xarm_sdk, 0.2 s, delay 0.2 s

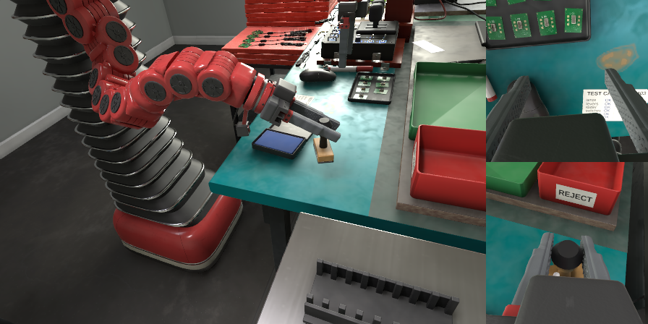R 743 -250 105, 84 19 -50, 22 -98 0, 28. L 707 84 113, 0 0 -100, 0 -100 0, 80. Camera 832 -756 450, -39 68 -62, 91 40 -13
right.set_servo_cartesian([742.6, -250.2, 105.4, -179.9, -60.0, 12.7])
right.set_gripper_position(299)
left.set_servo_cartesian([707.0, 84.3, 113.5, -180.0, 0.3, 0.0])
left.set_gripper_position(850)

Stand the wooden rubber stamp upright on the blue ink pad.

right.set_servo_cartesian([693.0, -219.4, 107.3, -179.4, -60.0, 33.9])
right.set_gripper_position(3)
left.set_servo_cartesian([707.1, 84.2, 113.5, -180.0, 0.3, 0.0])
